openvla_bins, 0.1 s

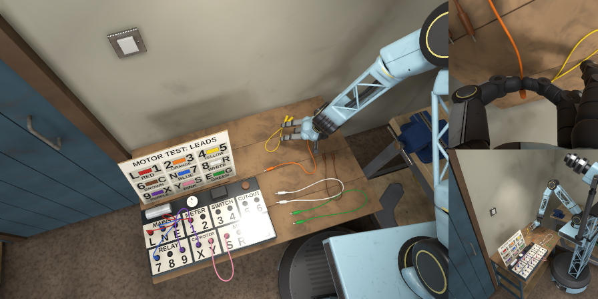R 363 -64 1219, 2 14 99, -99 -13 4, 0, tips 0 -14 158, 30 102 173, 0 6 161, -30 104 173. Camera 1172, -6 -42 -91

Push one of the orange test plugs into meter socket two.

127 127 123 128 128 128 0 128 127 129 128 128 128 128 130 129 128 127 128
